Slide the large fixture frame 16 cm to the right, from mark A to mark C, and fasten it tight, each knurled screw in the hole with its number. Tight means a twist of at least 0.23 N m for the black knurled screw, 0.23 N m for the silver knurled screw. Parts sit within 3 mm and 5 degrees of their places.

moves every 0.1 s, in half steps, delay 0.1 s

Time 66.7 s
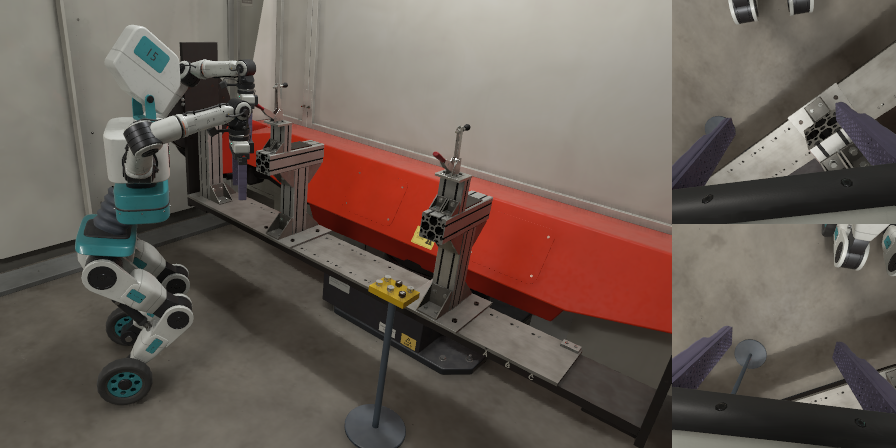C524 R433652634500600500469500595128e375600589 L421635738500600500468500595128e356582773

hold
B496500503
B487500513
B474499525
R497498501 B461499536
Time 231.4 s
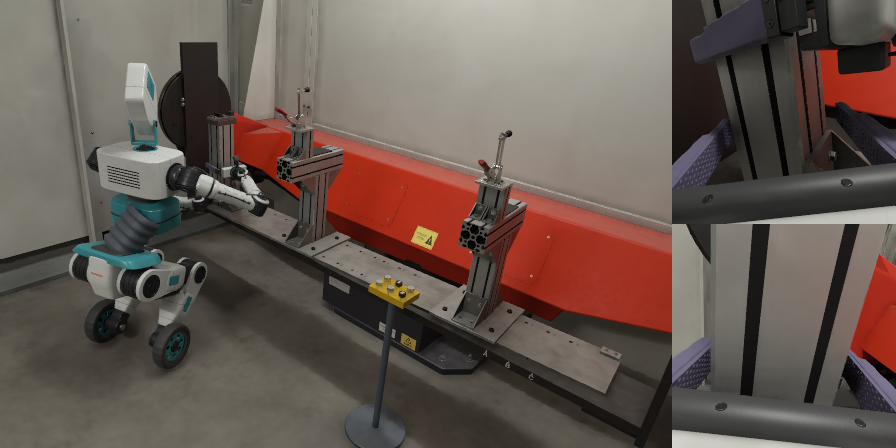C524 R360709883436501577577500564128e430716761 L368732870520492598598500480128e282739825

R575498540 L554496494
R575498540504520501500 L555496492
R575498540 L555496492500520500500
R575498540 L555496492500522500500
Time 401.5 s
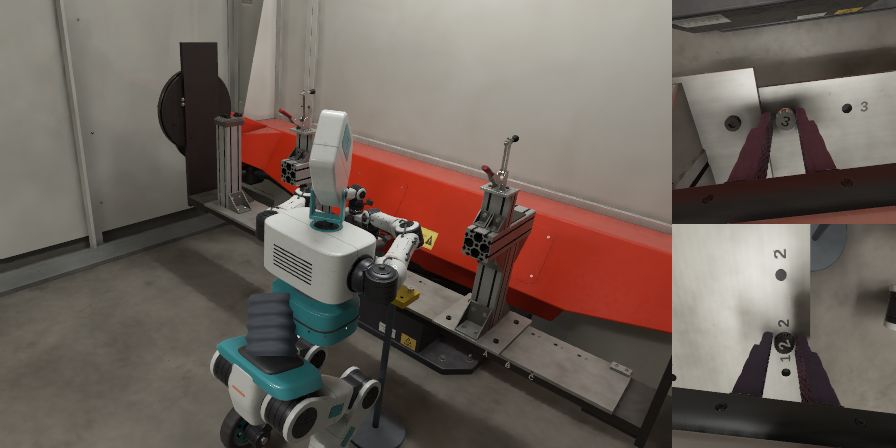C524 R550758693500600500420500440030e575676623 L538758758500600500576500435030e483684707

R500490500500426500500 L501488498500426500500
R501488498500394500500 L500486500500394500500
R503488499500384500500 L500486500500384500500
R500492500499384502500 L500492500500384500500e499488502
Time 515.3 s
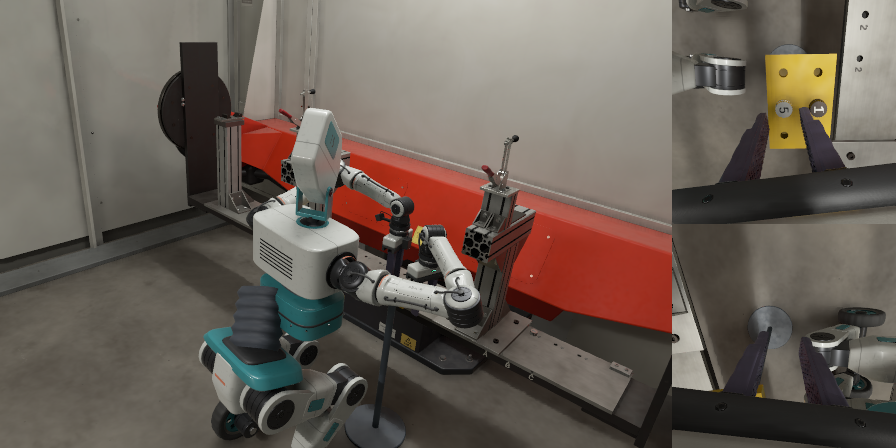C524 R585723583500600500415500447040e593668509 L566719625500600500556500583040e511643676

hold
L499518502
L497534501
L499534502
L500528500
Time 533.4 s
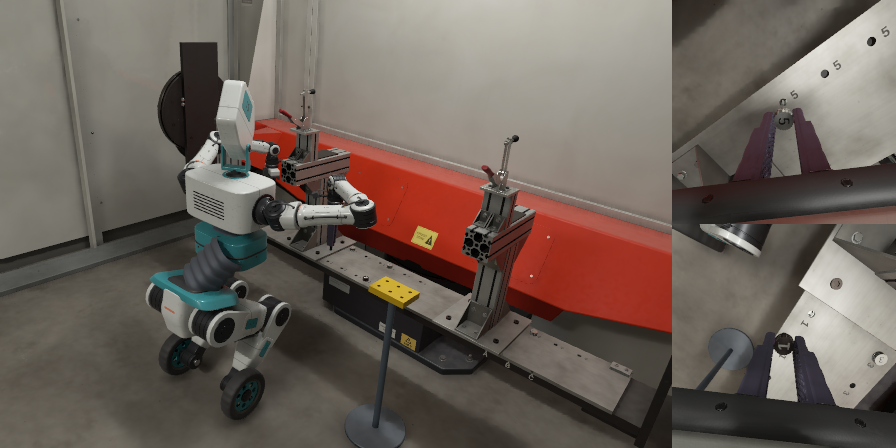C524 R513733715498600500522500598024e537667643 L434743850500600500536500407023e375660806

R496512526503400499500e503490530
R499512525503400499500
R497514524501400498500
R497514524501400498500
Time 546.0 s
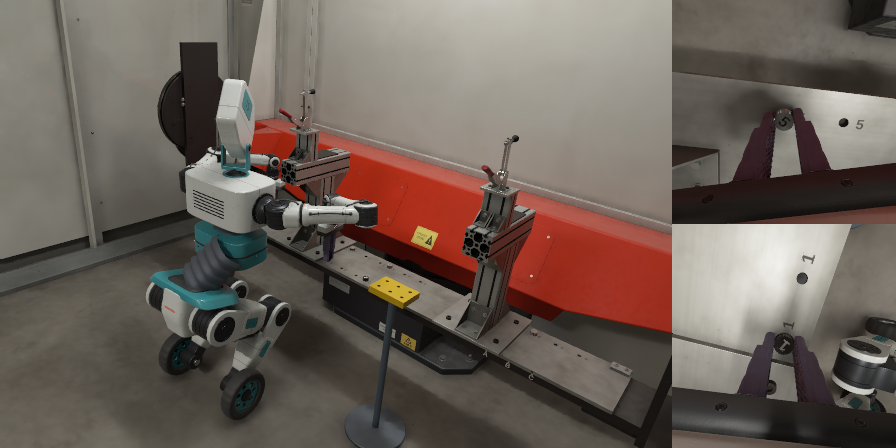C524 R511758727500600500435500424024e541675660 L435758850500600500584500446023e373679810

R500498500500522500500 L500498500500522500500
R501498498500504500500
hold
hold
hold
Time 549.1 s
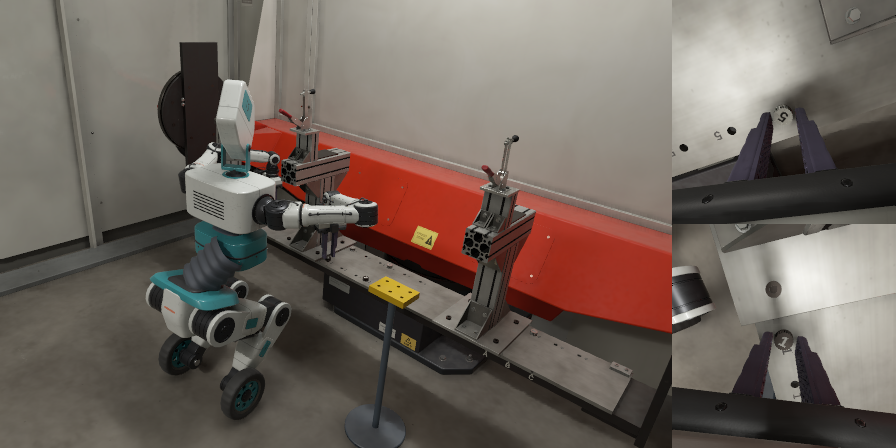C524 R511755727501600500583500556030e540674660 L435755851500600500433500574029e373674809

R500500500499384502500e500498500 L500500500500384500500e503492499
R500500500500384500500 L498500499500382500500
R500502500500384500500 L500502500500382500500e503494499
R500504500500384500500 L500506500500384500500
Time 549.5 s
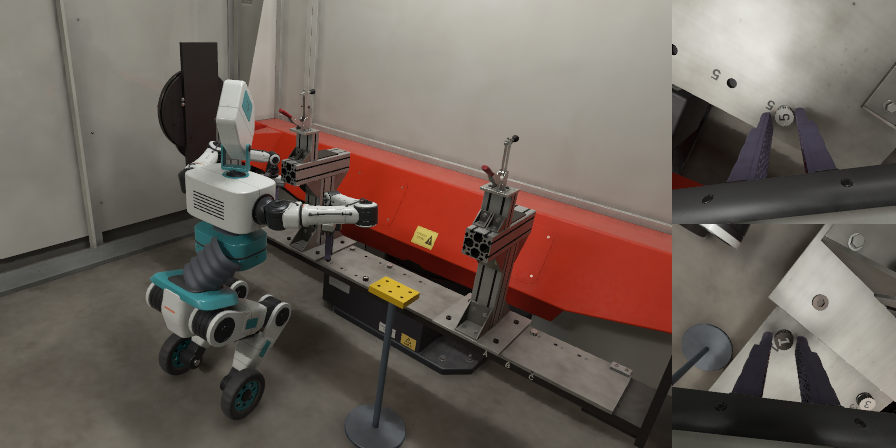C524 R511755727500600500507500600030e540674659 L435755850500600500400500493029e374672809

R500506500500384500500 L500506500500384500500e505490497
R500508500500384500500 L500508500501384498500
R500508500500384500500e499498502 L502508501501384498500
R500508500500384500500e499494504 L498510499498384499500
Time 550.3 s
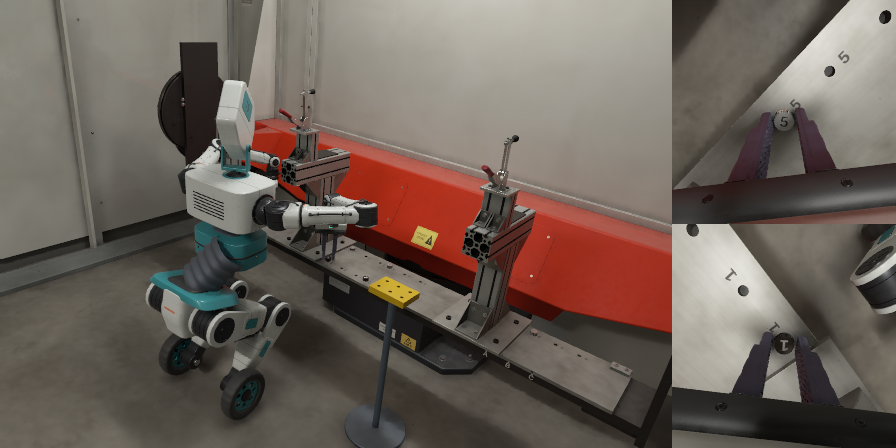C524 R511758727500600500400500491030e540675660 L435758851500600500524500403029e376670808

R500500500501596498500 L500502500500596500500
R502500501501616498500 L499502502500616500500
R500500500500616500500e500498500 L499502502500618500500e496508501
R502500501500616500500 L499502502500616500500
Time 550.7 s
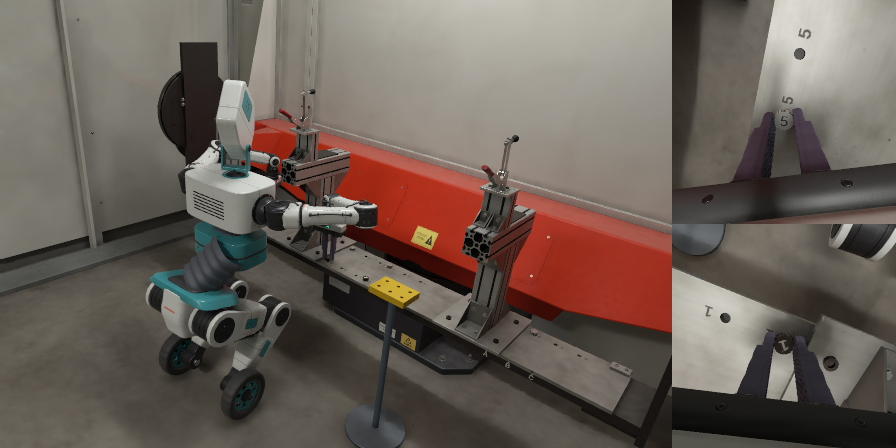C524 R511758727500600500418500557024e541676660 L435758850500600500456500410023e375672809

R502500501500616500500 L499502502500616500500
R502500501500616500500 L499502502500616500500e497508501
R502500501500616500500 L499502502500616500500
R502500501502616501500e499494496 L499502502500616500500
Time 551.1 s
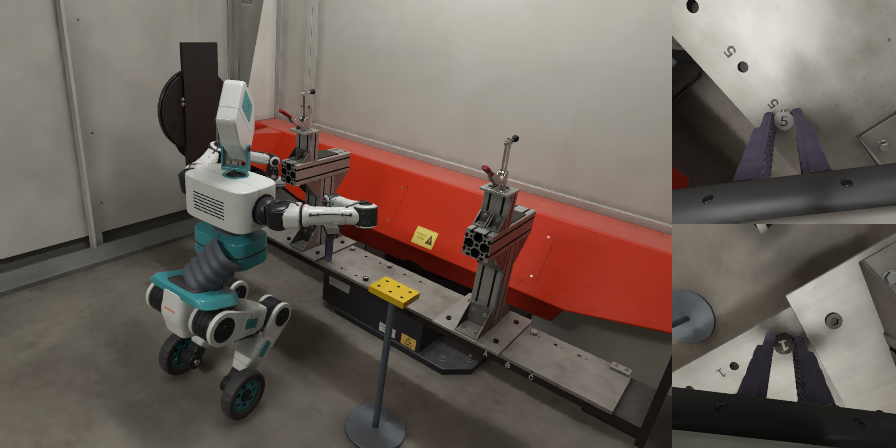C524 R511758727500600500493500600024e541676660 L435758850500600500402500478023e374673809

R502500501500618500500 L499502502500616500500
R502500501500618500500 L501502503500616500500e498506499
R502500501501616498500 L501502503500618500500
R502500501501616498500 L501502503501618498500e499504502
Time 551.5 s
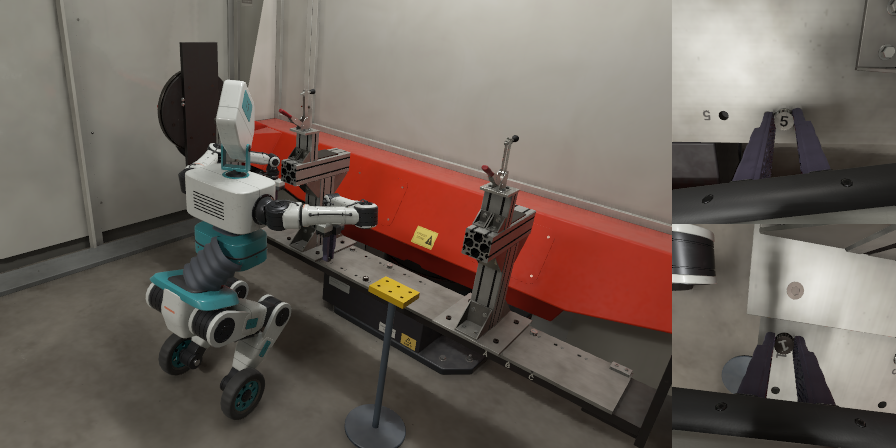C524 R511758727500600500574500567024e541676660 L434758850500600500422500563023e374675809

R503500499500616500500 L501502503501616498500
R503500499500616500500 L501502503501616498500
R501500498501616498500e500496500 L502500501501616498500e498502499
R500500500500618500500 L502500501500616500500
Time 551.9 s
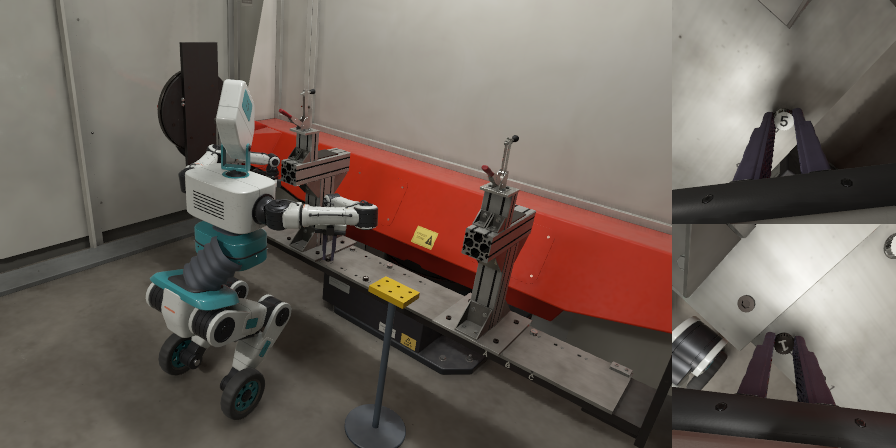C524 R511758727500600500599500485024e541677660 L434758850500600499501501600023e373677809

R500500500500618500500 L502500501502616501500
R500500500498616499500 L502500501501616498500e496504501
R500500500500616500500 L502500501501616498500
R500500500500616500500 L502500501501616498500
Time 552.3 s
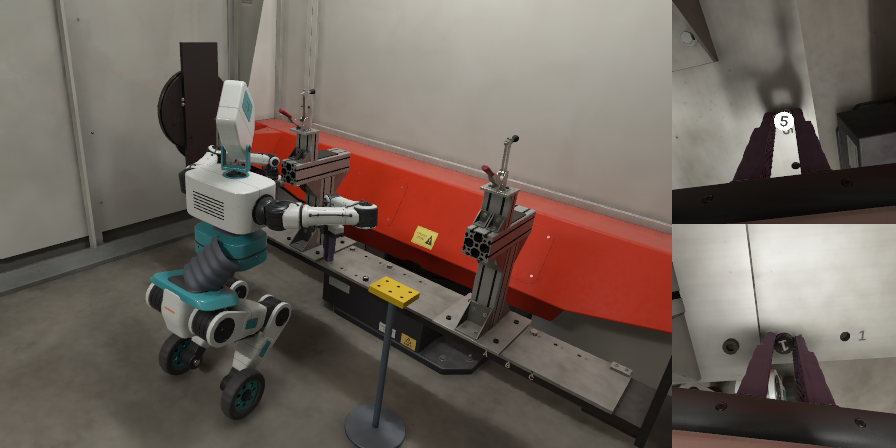C524 R511758727500600500549500413024e541676660 L434758850500600500579500562023e373677810

R500500500500616500500e499496502 L502500501500618500500e498502499
R500500500500616500500 L500500500500618500500
R500500500500616500500 L500500500500616500500
R500500500500616500500 L500500500500616500500e498500499
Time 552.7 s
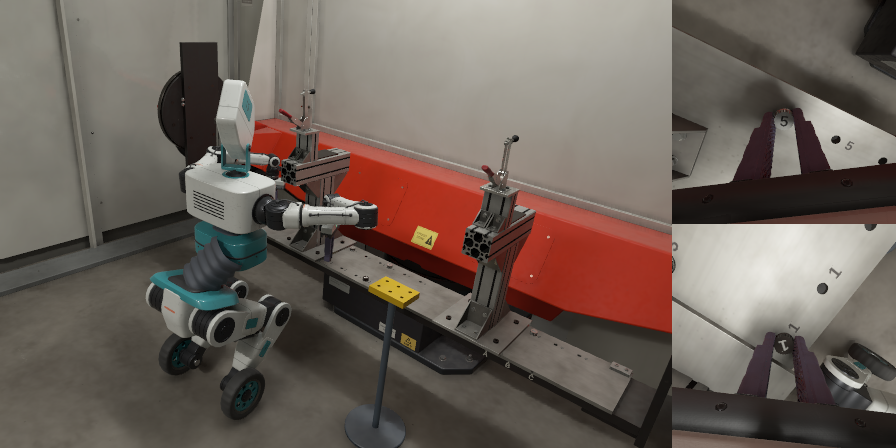C524 R511758727500600500463500407024e541676660 L435758850500600500597500476023e373678810

R500500500500590500500 L500500500500590500500
R500500500500542500500 L500500500500542500500
R500500500500510500500
hold
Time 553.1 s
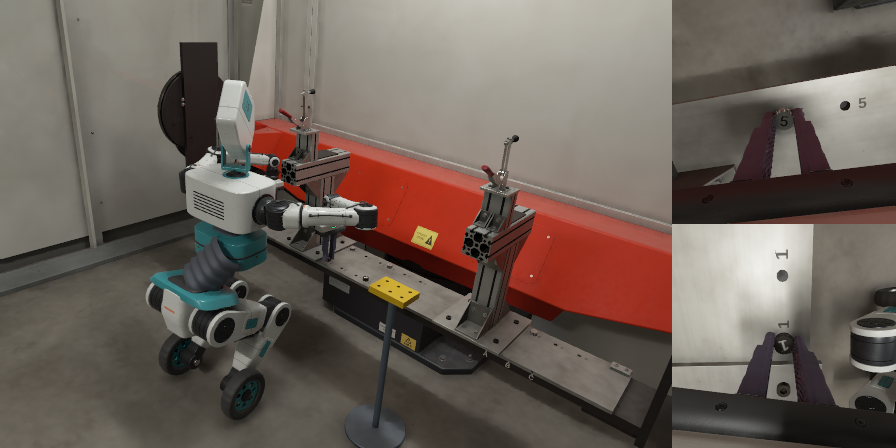C524 R511758727500600500421500438024e541677660 L435758850500600500572500431023e373679810

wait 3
L500502500
hold
hold
R500500500500500500510 L500502500500500500510
R500500500500500500506 L500502500500500500507
hold
hold
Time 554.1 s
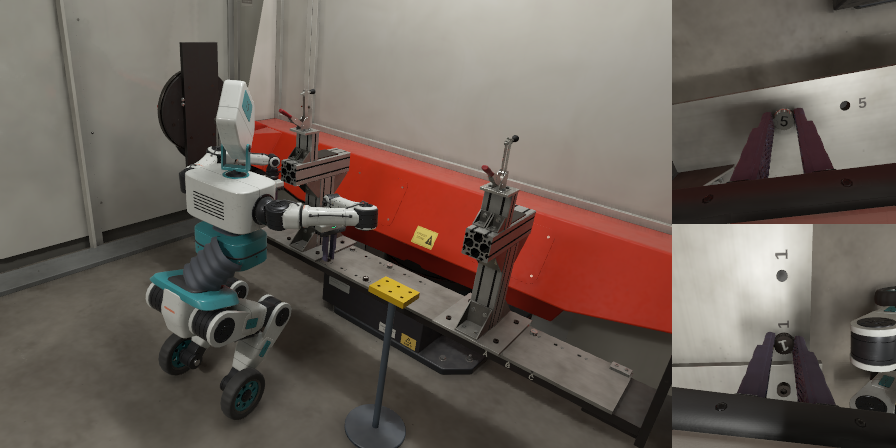C524 R511758727500600500421500438024e541677660 L435758850500600500573500431033e373679810

hold
hold
hold
hold
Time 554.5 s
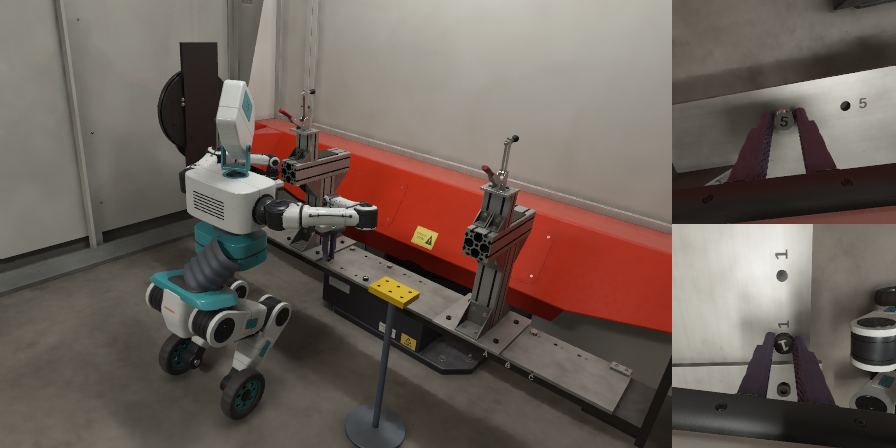C524 R511758727500600500421500438027e541677660 L435758850500600500573500431030e373679810

R500496500500474500500e499490504 L500496500500474500500
R500490500500426500500 L500492500500426500500
R500488500500394500500 L500488500500394500500
R500488500500384500500 L500488500500384500500e500492500
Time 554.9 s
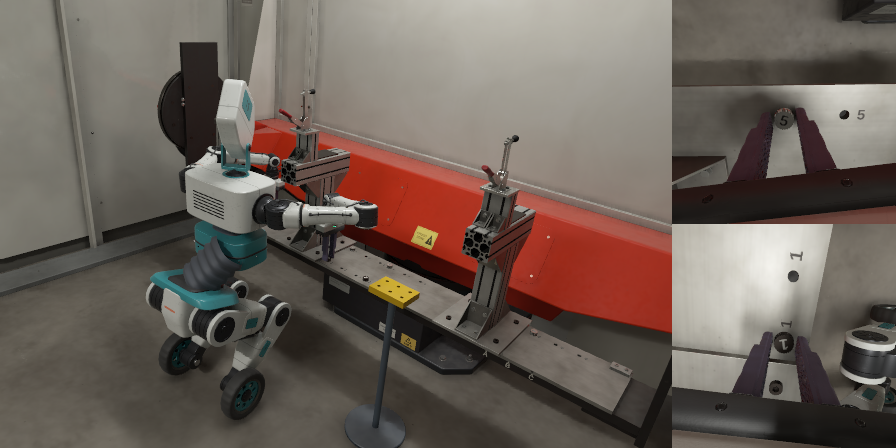C524 R511757727500600500440500420030e541676660 L435757850500600500588500453030e373678810

R500490500500384500500 L499490502500384500500e501486498
R502496501500384500500e500498500 L500496500500384500500
R500500500500384500500 L500500500500384500500
R500500500500384500500 L500500500500384500500
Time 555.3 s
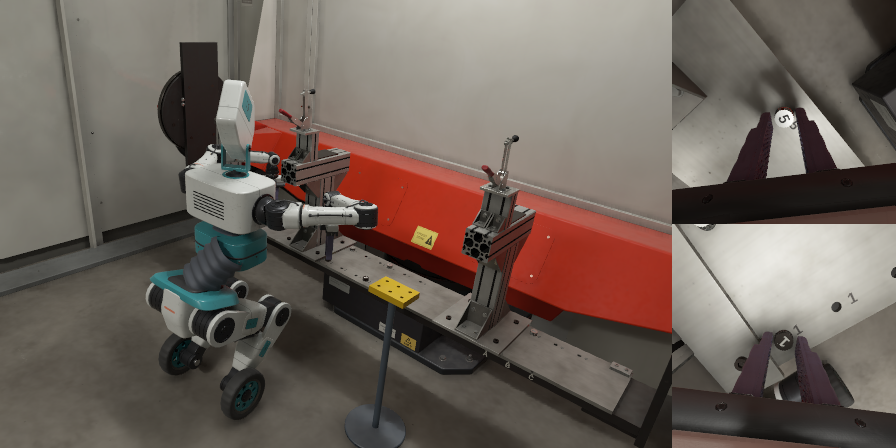C524 R511756727500600500525500403030e541676659 L435756850500600500592500539030e373676810

R500502500500384500500e499500502 L500504500500384500500
R500500500500384500500 L500500500500384500500
R500498500500382500500 L500498500500384500500
R500500500500382500500e498496499 L500500500500382500500e504490499
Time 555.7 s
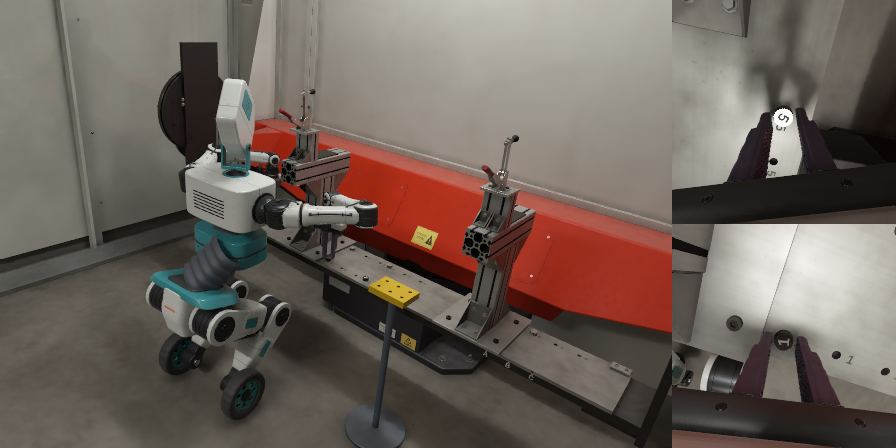C524 R511756727500600500591500459030e541676660 L435756850500600500527500596030e373676810

R500500500500384500500 L500500500500382500500
R500498500500384500500 L500498500500384500500
R500500500500384500500 L500498500498384499500e504492499
R500502500500384500500 L500500500498384499500
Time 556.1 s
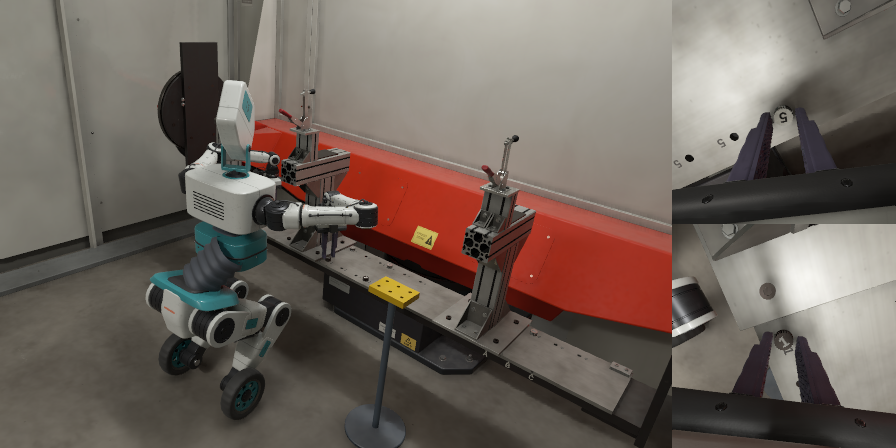C524 R511755727500600500588500547030e541676660 L435756851500600500441500581030e373674809

R500500500500384500500 L502500501500384500500
R500500500500384500500e500496500 L500502500500384500500e503494499
R500502500500384500500 L500502500500384500500
R500504500500384500500 L500504500500384500500e503490497
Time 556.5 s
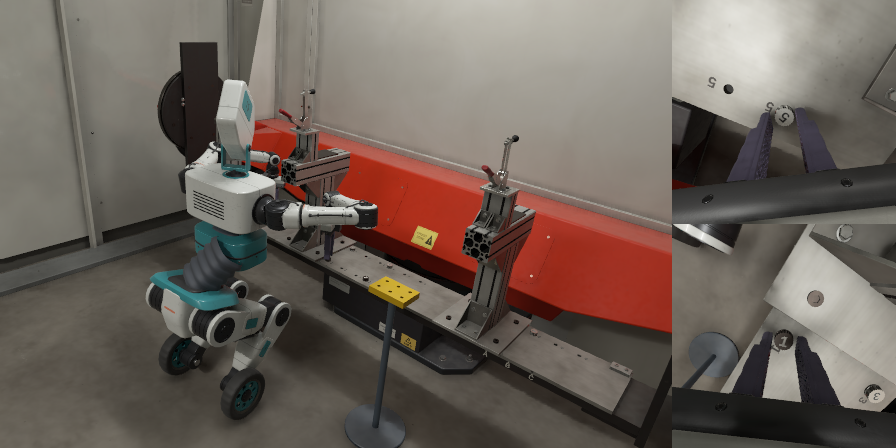C524 R511756727500600500519500598030e541676659 L435756851500600500400500504030e374673809

R500508500498384499500 L498508499500384500500
R500508500498384499500e501500504 L500506500500384500500
R500508500500384500500e499496502 L500508500500384500500
R500508500500384500500 L501508498501384498500
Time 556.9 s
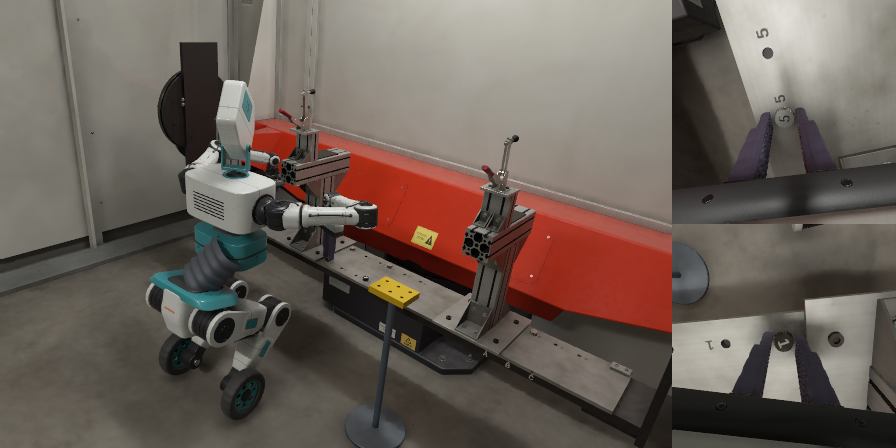C524 R511757727500600500435500576030e541676660 L435757851500600500434500424030e375671809

R500506500500384500500 L500508500501384498500e503490499
R500504500500384500500 L499504502500384500500
R501502498500436500484 L502500501500438500484
R500500500500532500500 L500500500500532500500
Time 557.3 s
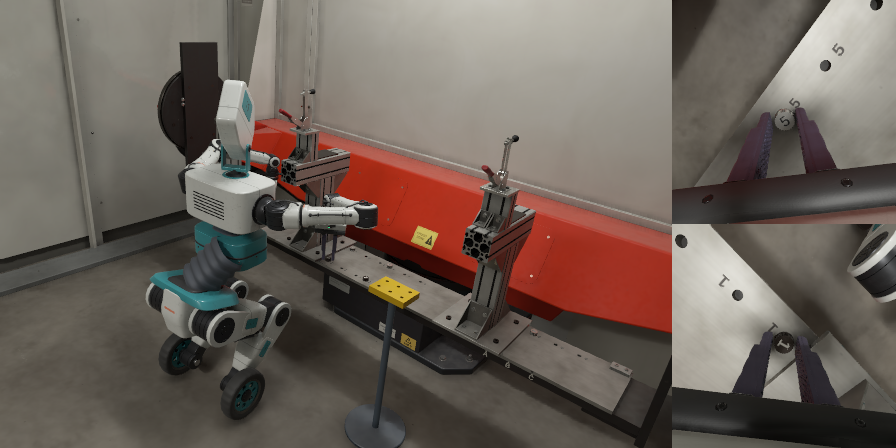C524 R511758727500600500400500497030e541676660 L435758851500600500518500402030e376670808

R500500500500596500500 L500500500500596500500
R502500501500616500500e499496502 L500500500500616500500e496506501
R500500500500616500500 L498500499500616500500
R500500500500616500500 L499500502500616500500
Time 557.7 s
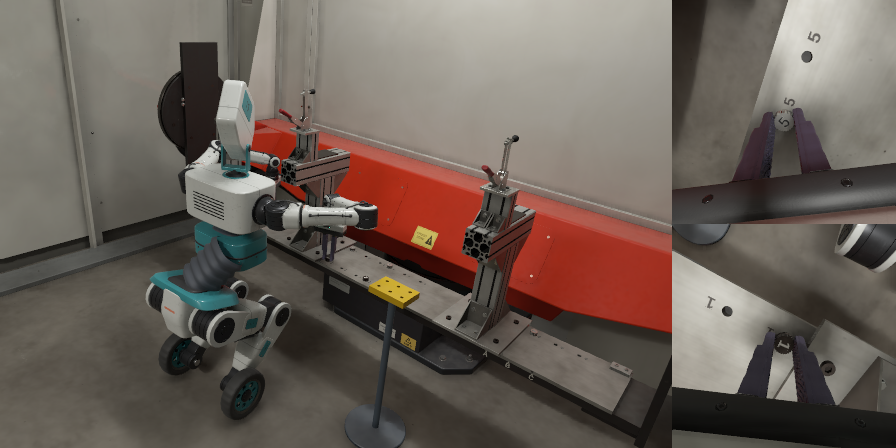C524 R511758727500600500412500547023e541676660 L435758850500600500466500406023e375671809

R500500500500616500500 L499500502502616501500e497506501
R500500500500616500500 L499500504502616501500
R500500500500618500500e499494502 L499500504500616500500
R500500500500618500500 L501500504500616500500
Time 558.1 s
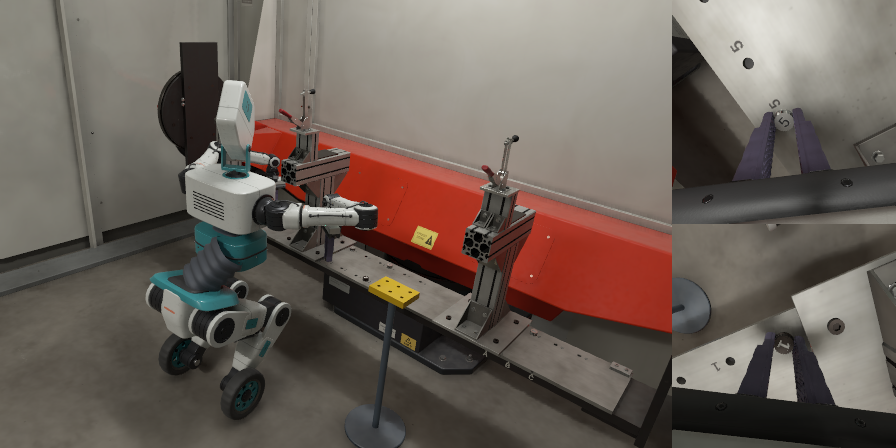C524 R511758727500600500482500598023e541677660 L435758850500600500405500468023e374673809

R500500500500616500500 L501500504502616501500e500502500
R500500500500616500500 L501500504503616499500
R500500500500616500500 L501500504501616498500
R500500500500616500500 L503500503501616498500e499508502
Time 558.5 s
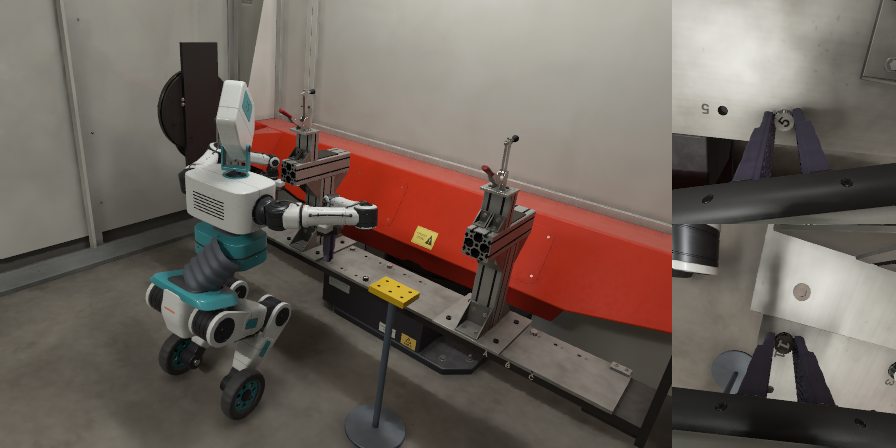C524 R511759727500600500566500575023e541677660 L434759850500600500416500554023e374675809

R500500500500616500500 L503500503503616499500
R500500500500616500500 L503500503503616499500e499504502
R500500500500616500500 L503500503501616498500
R500500500500616500500e499498502 L504500501501616498500
